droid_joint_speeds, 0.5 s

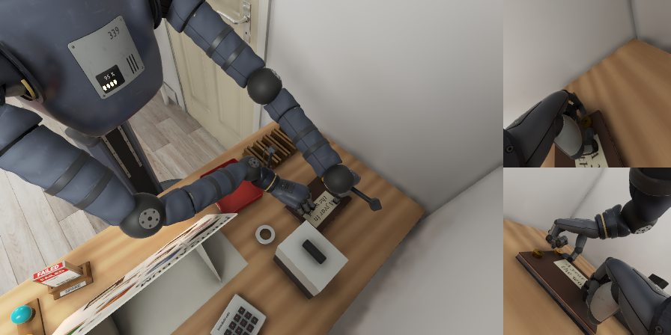R joints 40 -4 -86 63 -32 -64 98, 571 122 21, 52 5 -85, 85 6 52, 0, tips 21 44 80, 17 51 125, 6 44 75, -10 40 66, -22 39 60. L joints 53 7 -57 39 11 -86 108, 652 226 13, 1 -1 -100, -24 -97 1, 17, tips 17 -25 107, 17 -69 107, 7 -44 74, -10 -41 66, -22 -39 60. Torso joints 761. Base. Camera 575 -278 743, -25 51 -82, 87 49 3

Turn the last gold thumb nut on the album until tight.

[0.00, 0.00, 0.00, 0.00, 0.00, 0.00, 0.00, 1.00, 0.000, 0.000, 0.000, 0.000, 0.000, 0.000, 0.000, 0.000, 0.000, 0.000, 0.000, 0.000, 0.000, 0.000, 0.000, 0.09, -0.15, 0.05, -0.33, -0.01, 0.01, 0.14, 0.83, 0.000, 0.000, 0.000, 0.000, 0.000, 0.000, 0.000, 0.000, 0.000, 0.000, 0.000, 0.000, 0.000, 0.000, 0.000, 0.000, 0.000, 0.000, 0.000]
